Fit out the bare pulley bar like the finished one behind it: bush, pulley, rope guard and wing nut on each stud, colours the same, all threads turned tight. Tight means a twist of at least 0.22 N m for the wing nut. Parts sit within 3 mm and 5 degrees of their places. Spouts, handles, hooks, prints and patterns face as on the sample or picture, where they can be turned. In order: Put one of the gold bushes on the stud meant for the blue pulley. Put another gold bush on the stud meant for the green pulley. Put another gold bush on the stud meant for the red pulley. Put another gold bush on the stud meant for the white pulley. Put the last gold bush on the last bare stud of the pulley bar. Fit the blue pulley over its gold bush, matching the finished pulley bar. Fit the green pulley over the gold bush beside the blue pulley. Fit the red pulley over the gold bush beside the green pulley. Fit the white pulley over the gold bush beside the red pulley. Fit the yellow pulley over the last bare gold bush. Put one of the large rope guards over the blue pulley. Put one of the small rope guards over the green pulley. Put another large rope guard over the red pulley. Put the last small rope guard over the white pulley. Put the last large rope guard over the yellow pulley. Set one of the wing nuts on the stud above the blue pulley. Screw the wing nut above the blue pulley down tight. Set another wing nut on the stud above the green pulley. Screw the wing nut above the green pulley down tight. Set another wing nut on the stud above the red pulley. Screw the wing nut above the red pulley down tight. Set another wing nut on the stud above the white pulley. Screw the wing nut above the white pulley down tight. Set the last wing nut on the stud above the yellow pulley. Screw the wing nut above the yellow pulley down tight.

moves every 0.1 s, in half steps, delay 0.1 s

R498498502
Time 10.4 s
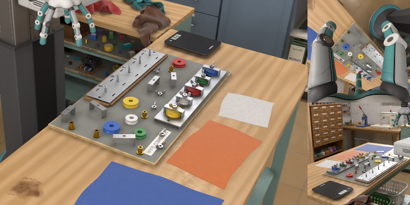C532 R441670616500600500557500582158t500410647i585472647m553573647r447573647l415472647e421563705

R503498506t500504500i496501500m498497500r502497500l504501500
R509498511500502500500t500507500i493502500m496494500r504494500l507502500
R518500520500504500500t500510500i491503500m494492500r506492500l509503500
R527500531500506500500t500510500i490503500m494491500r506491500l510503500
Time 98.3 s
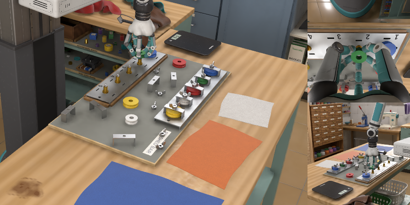C532 R501732711500600500599500516036t500474646i525492646m515521646r485520646l476492646e464575720

R496510500i486504493r510488493l512504495
R496510498
R498508498
R500504498
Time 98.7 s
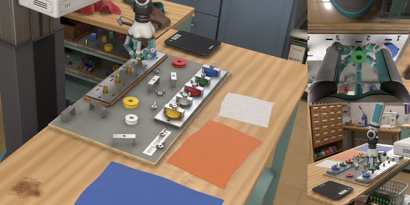C532 R501735711500600500599500516036t500474646i525492646m515521646r485520646l476492646e466577719

R500500500
hold
R498500502
R494500503
hold
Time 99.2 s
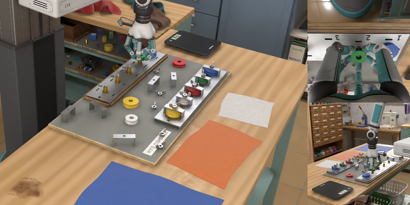C532 R501735711500600500599500516036t500474646i525492646m515521646r484520646l476492646e467577719

R494498499i486503494m492488494r511489493l512505494
R494498497
R497498494
R500500496
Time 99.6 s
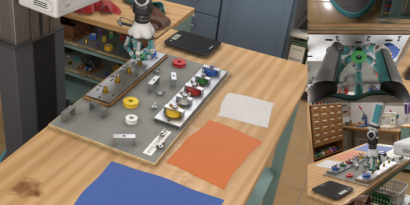C532 R501735711500600500599500516036t500474646i525492646m516521646r485521646l476493646e466577719

R502500500
R500500502
R498504502
R496508500
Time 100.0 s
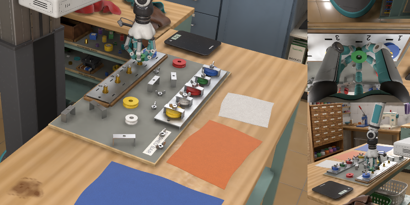C532 R501736711500600500599500516036t500474646i525492646m516521646r485521646l476493646e467577719

R496510500
R498510500
R498510500
R498510498
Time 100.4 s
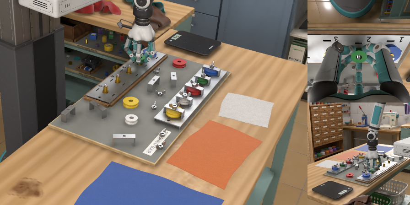C532 R501738711500600500599500516036t500474646i525492646m516521646r485521646l476493646e469579719

R496508498
hold
Rm490489493r510488493l511504495
hold
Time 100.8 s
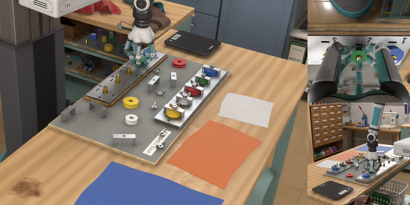C532 R501740711500600500599500516036t500474646i525492646m516521646r485521646l476493646e470580718

hold
Rt500506497i491502496m494493496r506492496l507502497
Rt500501500i498500500m499499500r501499500l501500500
Rt500499500i501500500m501500500r500501500l499500500
Rm501501500r500501500
R498500500t500499499i501500499l499500499
Rm500501500r500501500
Rt500496500i504498500m502503500r498503500l496499500
Rt500496500i504498500m502504499r497504499
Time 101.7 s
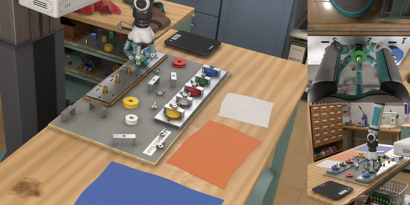C532 R501740711500600500599500516041t500471646i527491646m517523646r484523647l474492646e470580718

Ri503499500m502503499
Ri501500500m501502500r498502500l497499500
hold
Ri501500501
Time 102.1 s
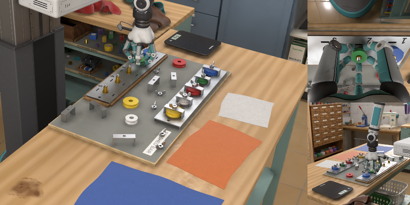C532 R501740711500600500599500516049t500468646i531490646m519526646r481526646l469491646e470580718

Rl499499501
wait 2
R498486498
R500472500t500497501i502499500m501502501r499502501l498499500
R508456503t500494501i505498500m503505501r496505501l495498500
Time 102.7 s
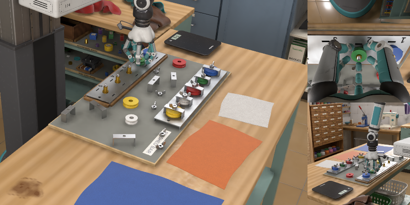C532 R501737711500600500599500516050t500467646i532490647m520527646r481527646l468490647e468578719

R525448507t500491500i508497499m505507500r495507500l492497499
R554458512t500492500i507498500m505506500r495507500l493498500
R578478518
R589492523
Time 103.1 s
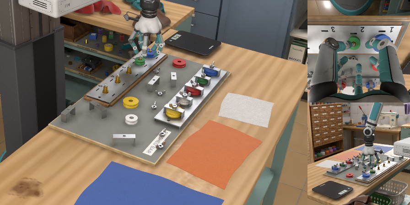C532 R512729714500600500599500516067t500458647i539487647m524533647r476534647l461487647e466576722

R591496522
R589500521l499500500
R587504521
R579510520
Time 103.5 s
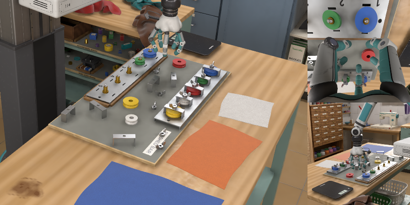C532 R532729719499600500599501516069t500457647i540487647m525534647r475535647l460487647e474582725

R566518517
R539524510
R514524502
R500514500
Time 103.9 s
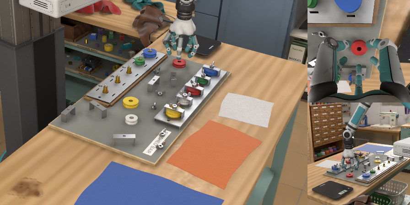C532 R541734721499600500599501516069t500457647i540487647m525534647r475535647l460487647e481589726

hold
hold
hold
hold
R496510500t500501500i499500500m499499500r501499500l502500500
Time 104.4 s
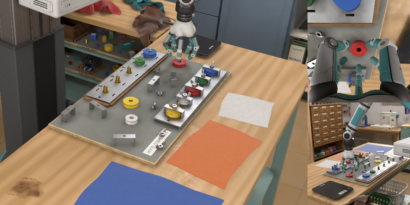C532 R542735721500600500599500516069t500457647i540487647m525534647r475535647l460487647e482590726

R496522500t500505499i494502498m496495498r504494498l507502498
R496532500t500502500i498500500m499499500r501498500l502501500
R498536498t500502499i497501499m498497499r502497499l503501499
R496532498t500500501i501499501m501501501r499501501l498500501
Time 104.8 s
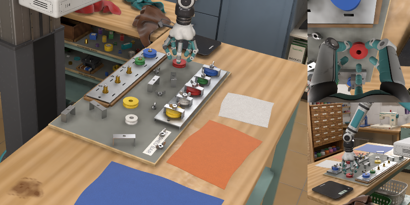C532 R541740721500600500599500516062t500460646i537488646m523531646r477532646l463488646e485594726

R498520500
R498508500
Ri501500500
hold
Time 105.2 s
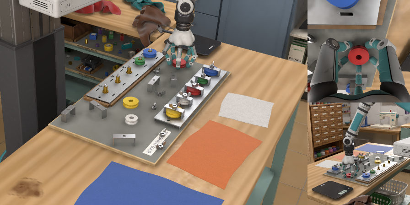C532 R541745721500600500599500516064t500460647i538487647m524532647r476532647l462488647e487596726

Rt500503500i498501500m499499500r501498500l502500500
Rt500506500i495502500m497496500r503495500l505501500
Rt500507500
Rt500506500i495502500m497496500r504495500l505502500
Ri495502500m497496500r504495500l505502500
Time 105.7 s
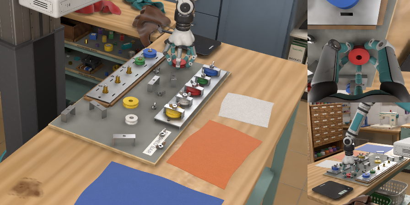C532 R541745721500600500599500516054t500466647i534489647m521529647r479529647l466489647e486596725

Rt500503499i499500499m499499499r502498499l502501499
Rt500506497i494502497m495494497r505494497l507502497
Rt500510496i488504495m492489495r508489494l512504495
Rt500512495i486505494m490487494r509487493l514504494
Rr509487494l514504494
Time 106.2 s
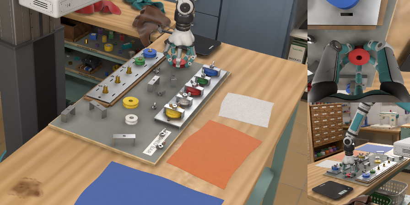C532 R541745721500600500599500516050t500469647i531490646m520528646r481527646l469490646e487596726

Rm491487494
hold
Rl513505495
R498496500
R498482500
R496466498
R485442492
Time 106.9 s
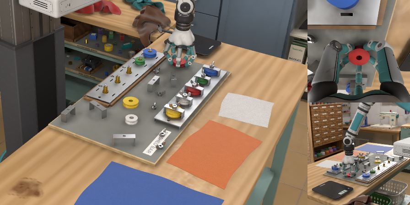C532 R541743721500600500599500516050t500469646i531490646m520527646r481527646l469490646e485593726

R470428483
R448434469
R427452458500502500500
R414474451
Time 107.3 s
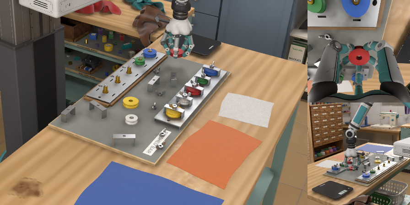C532 R533730717500600500599500516050t500469646i531490646m520527646r481527646l469490646e474582723

R408488448
R406496446
R408498446
R408500448
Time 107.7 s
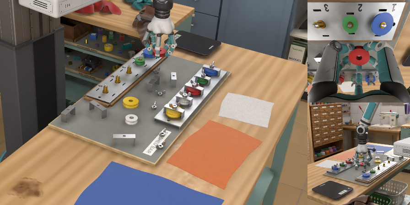C532 R514727706500600500599500516050t500469646i531490646m520527646r481527646l469490646e464576717

R408500448
R412504451
R423508456
R446516470
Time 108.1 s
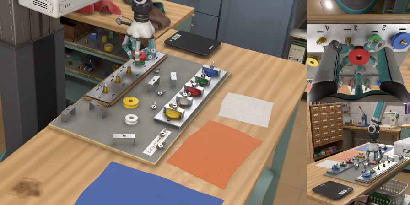C532 R496728695500600500599500516050t500469646i531490646m520527646r481527646l469490646e457573711

R472520483i487506495r508487494
R489514495
R496504498
hold
